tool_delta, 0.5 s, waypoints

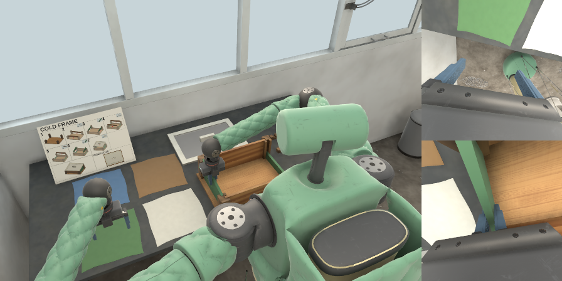R -20 1151 1097, 0 100 0, 92 0 39, 12. L -384 1003 721, 0 100 0, 92 0 39, 110. Base. Camera 1235, -2 63 77, 100 3 0

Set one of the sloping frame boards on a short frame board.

R501500502500500500519 L501500500
